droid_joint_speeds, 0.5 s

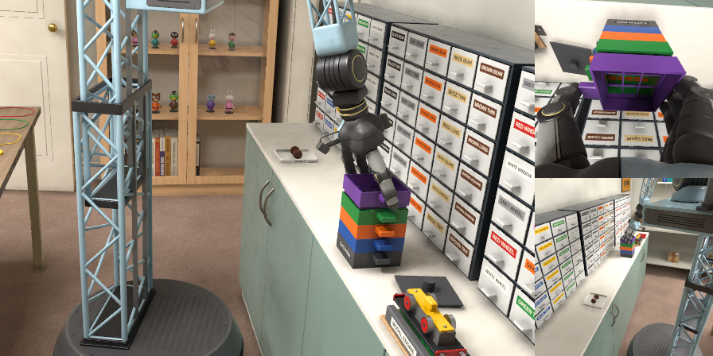R joints 50 63 7 102 75 15 134, 618 -409 185, 38 10 -92, -27 96 -1, 142, tips 0 -83 177, 30 82 179, 0 81 179, -30 81 179. Torso joints 842. Camera 434 -1727 674, -4 94 -35, 100 7 6

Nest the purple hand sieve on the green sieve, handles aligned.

[0.01, 0.03, 0.01, -0.02, 0.01, -0.01, -0.02, 0.17, 0.000, -0.002, 0.000, 0.000, 0.000, 0.000, 0.000, -0.003, 0.001, 0.000, 0.000, 0.000, 0.000]
